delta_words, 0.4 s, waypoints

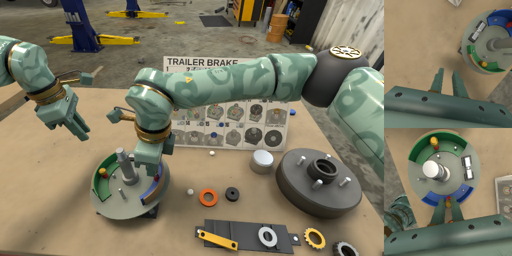R -97 368 261, -16 99 1, 7 1 100, 15. L -300 343 360, 17 98 6, 28 1 -96, 22. Base. Head -12 42. Camera 1297, 0 67 74, 100 0 0

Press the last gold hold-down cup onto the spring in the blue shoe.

R right 1 down 7 tipaway 0 close 8 L right 0 B500500500 E500500
